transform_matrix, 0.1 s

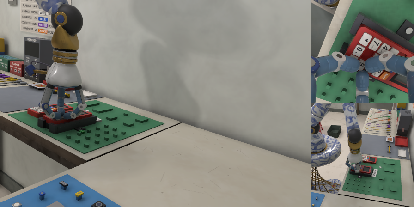R 377 -166 885, -1 0 -100, 100 -9 -1, 9, tips 0 -12 133, 11 6 133, -11 6 133. Base. Camera -83 -678 1122, 86 45 -24, 49 -86 13
matrix: 0.094 0.995 -0.010 0.377 0.996 -0.094 0.003 -0.166 0.002 -0.010 -1.000 0.885; gripper: 0.009; thumb: 0.000 -0.012 0.133; index: 0.011 0.006 0.133; middle: -0.011 0.006 0.133
base: 0.000 0.000 0.000

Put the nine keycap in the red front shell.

matrix: 0.094 0.996 -0.010 0.377 0.996 -0.094 0.003 -0.166 0.002 -0.010 -1.000 0.884; gripper: 0.007; thumb: 0.000 -0.014 0.133; index: 0.012 0.006 0.133; middle: -0.012 0.006 0.133
